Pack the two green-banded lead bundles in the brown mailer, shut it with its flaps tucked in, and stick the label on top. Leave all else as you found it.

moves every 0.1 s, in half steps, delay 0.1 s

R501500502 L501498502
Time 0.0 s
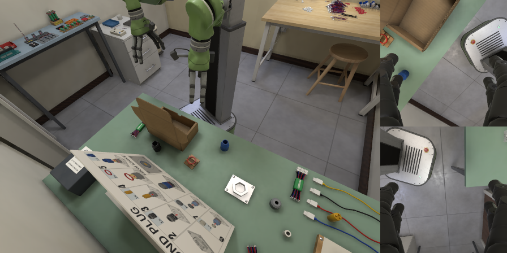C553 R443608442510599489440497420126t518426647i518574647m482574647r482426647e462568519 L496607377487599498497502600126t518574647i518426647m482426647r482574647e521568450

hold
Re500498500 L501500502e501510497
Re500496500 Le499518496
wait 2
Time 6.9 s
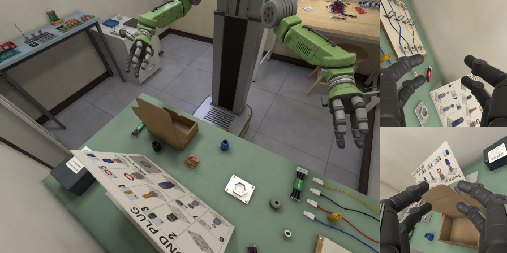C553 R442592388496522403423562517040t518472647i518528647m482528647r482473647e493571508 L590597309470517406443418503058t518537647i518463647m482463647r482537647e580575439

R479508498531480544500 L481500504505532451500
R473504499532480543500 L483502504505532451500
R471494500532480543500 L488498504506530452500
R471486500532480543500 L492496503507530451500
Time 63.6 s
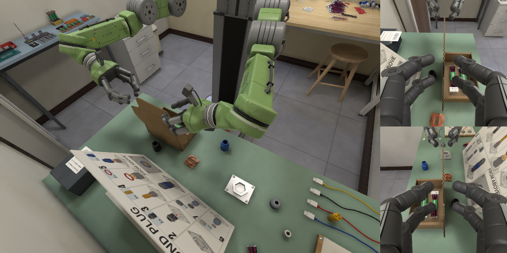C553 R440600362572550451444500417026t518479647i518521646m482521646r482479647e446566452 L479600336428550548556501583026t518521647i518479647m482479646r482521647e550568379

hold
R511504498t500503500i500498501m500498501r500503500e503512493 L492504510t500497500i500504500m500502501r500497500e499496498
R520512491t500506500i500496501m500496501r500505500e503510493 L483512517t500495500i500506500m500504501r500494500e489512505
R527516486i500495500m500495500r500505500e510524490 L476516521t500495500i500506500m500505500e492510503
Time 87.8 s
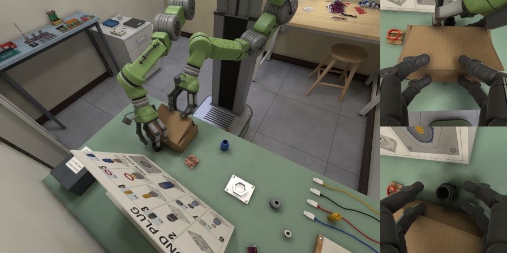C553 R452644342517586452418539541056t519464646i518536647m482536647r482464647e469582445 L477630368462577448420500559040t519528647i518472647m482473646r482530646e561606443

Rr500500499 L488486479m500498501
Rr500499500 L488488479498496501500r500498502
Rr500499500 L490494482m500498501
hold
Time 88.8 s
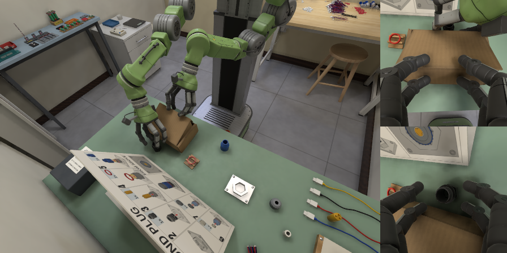C553 R452645342517586451418539541056t519464646i518536647m482536646r482465647e469582445 L477628367463578450420500560040t519528647i518472647m482471647r482529647e559605441

L506510501
L506510505493496505500
Rr500498500 L506508505m500501500
L507510507495496503500
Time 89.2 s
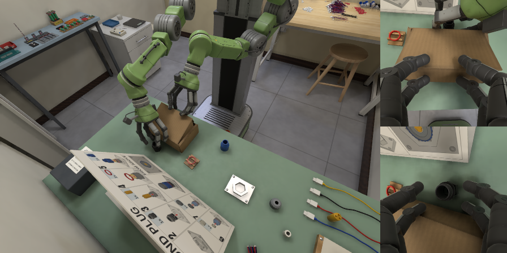C553 R453645343517586452418539541056t519464646i518536647m482536647r482462646e469583445 L478629369461576447419500559040t519528647i518472647m482470647r482528648e562606444

L507508507495496503500r500498500
Rr500500501 L507502507492498503500
Rm500499499r500501500 L506494505492498503500
Rr500502500 L504488502493498505500
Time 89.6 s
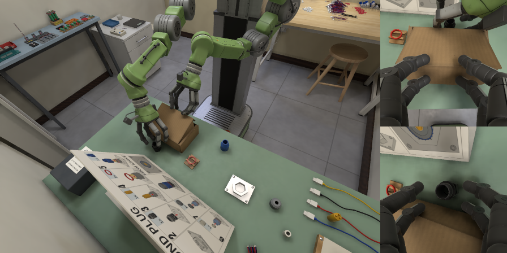C553 R453645343517586452417539541056t519464646i518536647m482536647r482462646e469583445 L479629371461573444418500558040t519528647i518472647m482471647r482527648e565608446

Rr500502500 L500486500493500505500m500501499r500499499
Rr500502501 L498486497r500500499
Rm500501500r500502501 L498486497497500502500
L499490496
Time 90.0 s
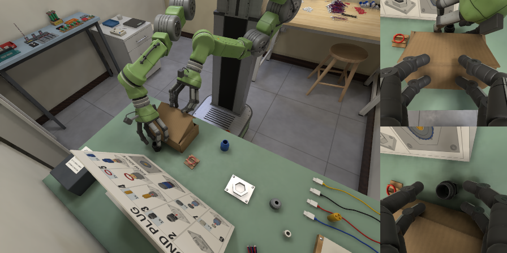C553 R453645343517586452417539541056t519464646i518536647m482535646r482462647e469583445 L479626370459570442418500558040t519528647i518472647m482472646r482527646e566608447

Rr500503500 L501496497r500501500
Lr500501500
Rm500501500
Rr500503500
Rr500504500 L499502496502500499500r500501501
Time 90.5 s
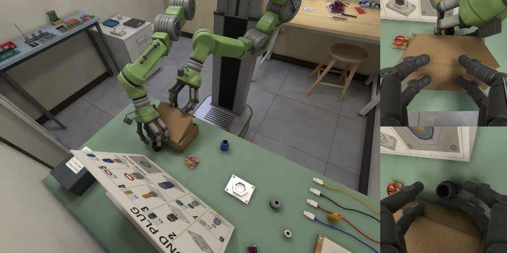C553 R453645343517586452418539541056t519464646i518536647m482536646r482463647e469583445 L479626370459570442418500558040t519528647i518472647m482472646r482527646e566608447

Rm500501501 L496504491
L495504486502502496500
L494506485504502495500r500501501
L494504485505500497500
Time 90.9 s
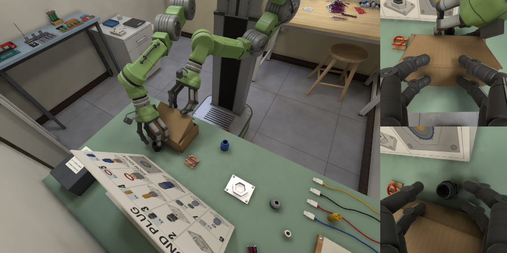C553 R453645343517586452418539541056t519464646i518536647m482537647r482463647e469583445 L478627368460573444419500559040t519528647i518472647m482472646r482529646e563607444

Rr500504500 L493504486507500495500
L493506486507500495500
L494506487504498495500
Rm500499499 L494504492
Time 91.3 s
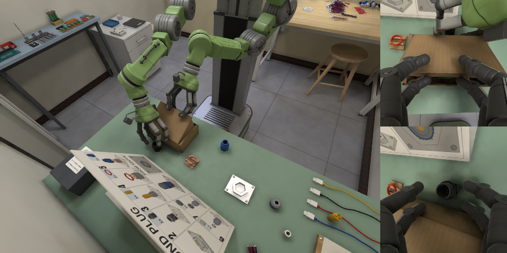C553 R453645343517586452418539541056t519464646i518536647m482537647r482463647e469583445 L477628366462577448419500559040t519528647i518472647m482472646r482528646e559605441

Lr500500501
L499500498r500500501
Rr500505499
hold
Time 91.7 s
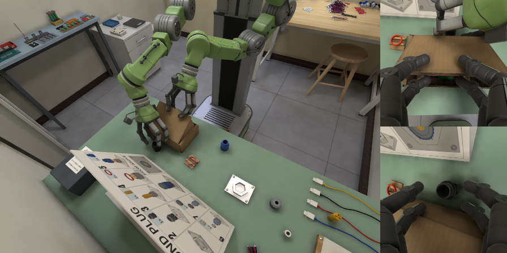C553 R453645343517586452418539541056t519464646i518536647m482536646r482464647e469583445 L476628365463577448419501559040t519528647i518472647m482472646r482528647e559605441

hold
Rr500504500 L504506502
L506514505497500502500
L506518508
L506520508i500499500
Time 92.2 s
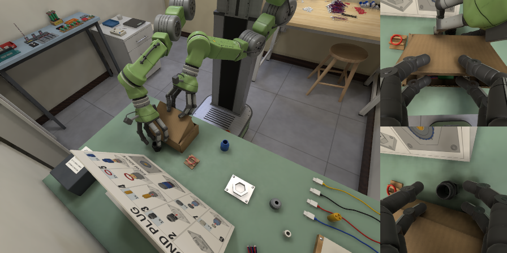C553 R453645343517586452418539541056t519464646i518536647m482536646r482464646e469583445 L477629366462576447419501559040t519528647i518473647m482472646r482528647e561606442

Rm500500501 L506520508
L506516508
L503510505i500499500
Rr500503500
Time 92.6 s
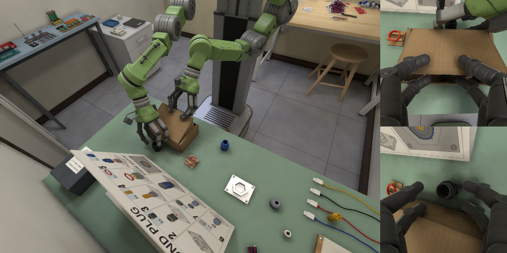C553 R453645343517586452417539541056t519464646i518536647m482536647r482465646e469583445 L478632367462576447419501559040t519528647i518472646m482472646r482528647e562607444

Lt499499500
hold
Li500499500
Rr500502500 L504504502506498498500r500500499
Rm500499499 L505506504512498492500i500499500
L505506507518500487500
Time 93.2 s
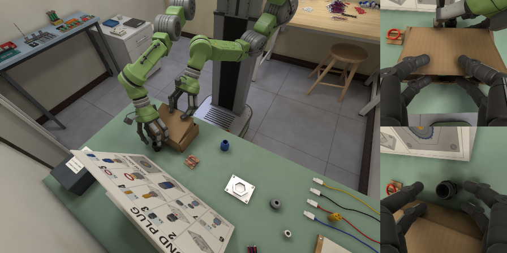C553 R453645343517586452417539541056t519464646i518536647m482536647r482465646e469583446 L478633368463578449419500559040t518528647i518472646m482472646r482528647e561606443

L506506508523500484500
Rm500501500 L506508508528500481500
L506510508527500479500
Rr500501500 L505514507525500480500i500499501
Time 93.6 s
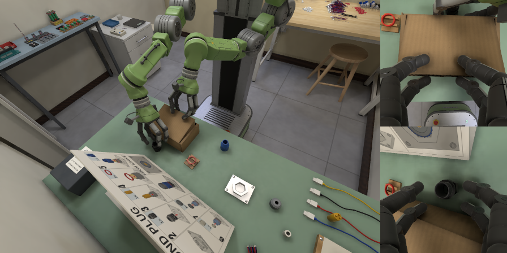C553 R453646344517586452417539540056t519464646i518536647m482535646r482466647e469584446 L480635370473589464419500559040t518527647i518472646m482472646r482528646e554600437

Rr500499500 L503518505523500484500t500501500
L505520504515500490500i500500501
Rr500498500 L504520502508500494500
L502514503505500497500
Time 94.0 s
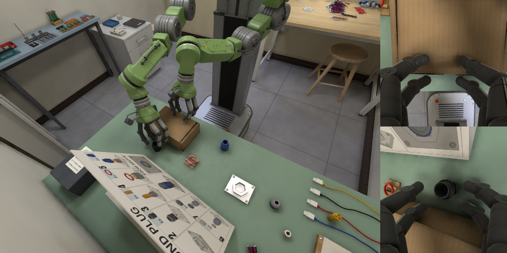C553 R453646344517586452417539540056t519464646i518536647m482536646r482465646e470584446 L481639371483596477419500559040t518528647i518472647m482472646r482528646e550597432

hold
Li500499500
hold
R500496500t500502500i500497500m500497500r500503500
R495482493t500508500i500492500m500492500r500508500 L505488507497500502500
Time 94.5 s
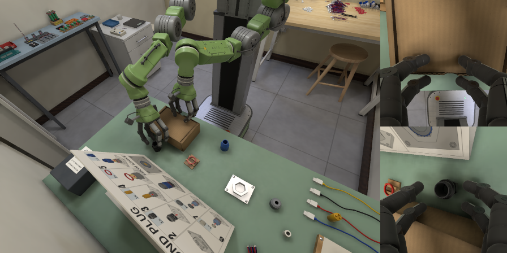C553 R453646344517586452417539540056t519464646i518536647m482536646r482464646e469583446 L481640371484596478419500559040t518528647i518472646m482472646r482528646e549597432

R489464491t500512500i500488500m500488500r500512500 L508474512492500506500
R484440499t500511500i500488500m500488500r500512500 L509460513486500512500
R484426509t500505500i500496500m500496500r500504500 L508454512481500515500
R486434512t500506498i500490497m500490497r500510497 L506456508479500515500
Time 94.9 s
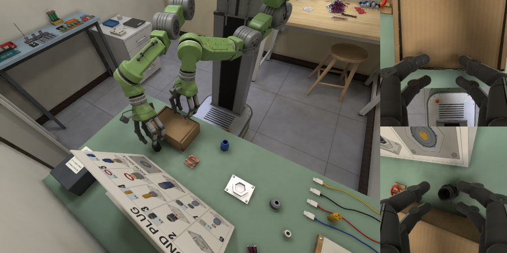C553 R450637342517586452417539540032t519476646i518524647m482524647r482476647e468578445 L482634372479593471419500559040t518528647i518472647m482472646r482528646e555598437

R492454510t500501500i500498500m500498500r500502500 L502464503479500515500
R495478506t500503501i500496501m500496501r500504501 L500474500484500511500
Rt500499501i500500501m500501501r500500501 L500484500490500507500
Rt500510497i500485495m500485495r500515495 L501492502495500503500
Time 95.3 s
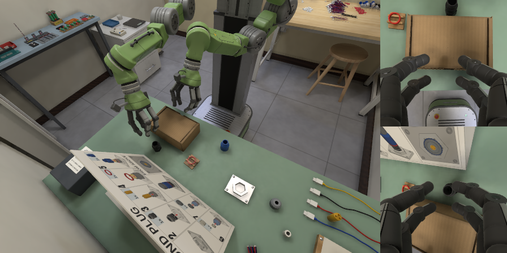C553 R449629344517586452417539540025t519479646i518520647m482520646r482480647e467576445 L482627373470586459419500559040t518528647i518472647m482472646r482528646e559601441

R501498502t500502500i500499500m500499500r500501500
Rt500505499i500493498m500493498r500507498
R502498503t500497502i500507503m500506503r500493503
hold
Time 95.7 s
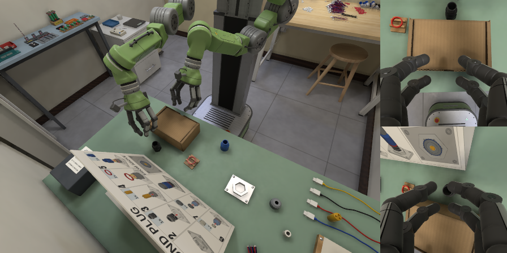C553 R449629344517586452417539540014t519484645i518513645m482514645r482487645e467576446 L482626373469585458419500559040t518528647i518472647m482472646r482528646e560601442

hold
Ri500502500r500498500 L500500500
Rm500501500 L501500497
hold
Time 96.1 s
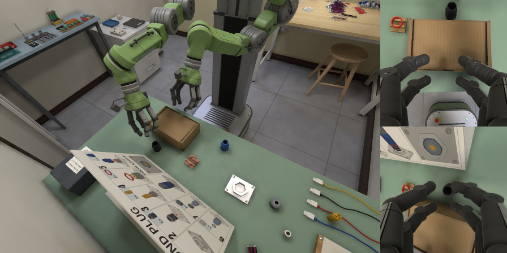C553 R449629344517586452417539540021t519481647i518519647m482518647r482481647e467576446 L482626372469585458419500559040t518528647i518472647m482472646r482528646e559601441

hold
hold
B503500500
B513500500
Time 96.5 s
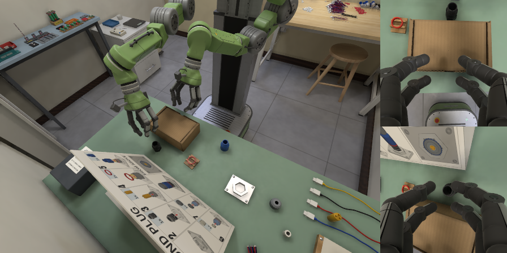C553 R449629344517586452417539540021t519481647i518519646m482519647r482481646e467576445 L482626372469585457419500559040t518528647i518472647m482472646r482528646e559601441

B524500500
Le497510499 B528500500
B523500500
hold
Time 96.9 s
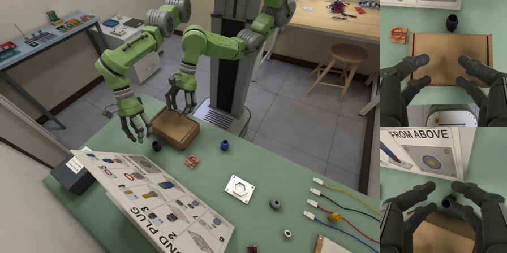C553 R442630334517586453417539540021t519481647i518519646m482519647r482481646e461576436 L475627362469585458419500559040t518528647i518472647m482472646r482528646e553601432

hold
hold
hold
hold
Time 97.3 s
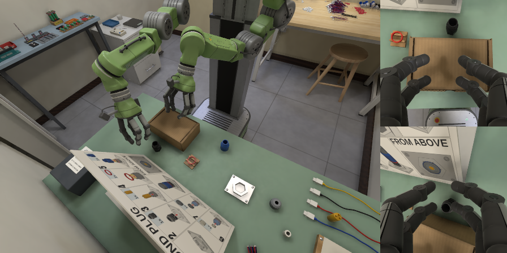C553 R444627336517586452417538540021t519481647i518519646m482519647r482481646e462576437 L477625364469585457419500559040t518528647i518472647m482472646r482528646e554601433

hold
hold
hold
hold
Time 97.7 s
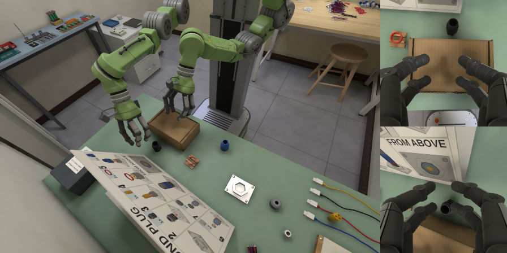C553 R442629334517586453417539540021t519481647i518519646m482519647r482481646e461576436 L476627362469585458419500559040t518528647i518472647m482472646r482528646e553601432

hold
R497496507499496506500e499492498 Le501488502
R487500506499492513500
R482502510500488522500
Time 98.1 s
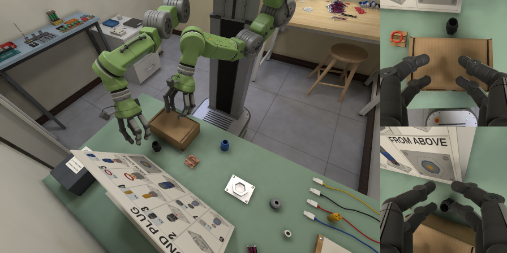C553 R441628335515587452414535538021t519481647i518519646m482519647r482481646e461575437 L476626363469585457419500559040t518528647i518472647m482472646r482528646e554600432

R479502515499486527500
R478498518497484531500
R476498519498482533500
R475500517499482534500
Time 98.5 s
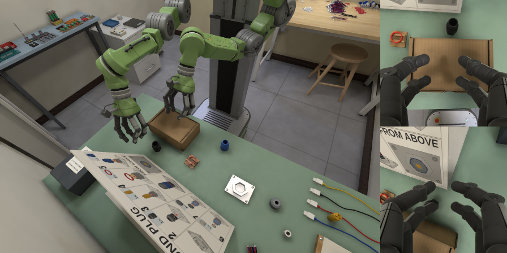C553 R436629339501588453405515526021t519481647i518519646m482519647r482481646e464580440 L476626363469585458419500559040t518528647i518472647m482472646r482528646e554600432

R476502514499482534500
R475502513498482533500
R475502510498482533500
R474504508498482533500
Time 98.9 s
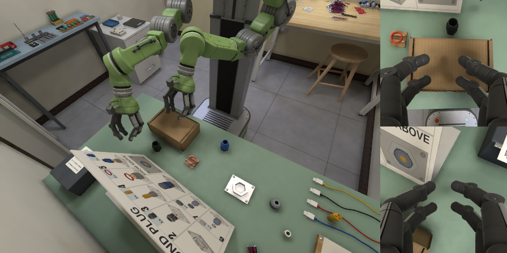C553 R430630341486586451401491513021t519481647i518519646m482519647r482481646e466585444 L476626363469585458419500559040t518528647i518472647m482472646r482528646e554600432

R474504508498482533500
R473504507499482534500
R473506504499482534500
R472506502498482533500
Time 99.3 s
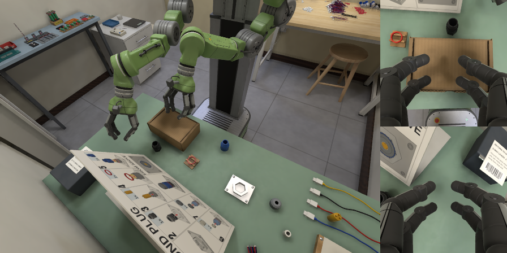C553 R423631342472580447406466499021t519481647i518519646m482519647r482481646e467590447 L476626363469585458419500559040t518528647i518472647m482472646r482528646e554600432

R473506499498482533500
R471508500498482533500
R472506498498482533500
R472506498498482533500
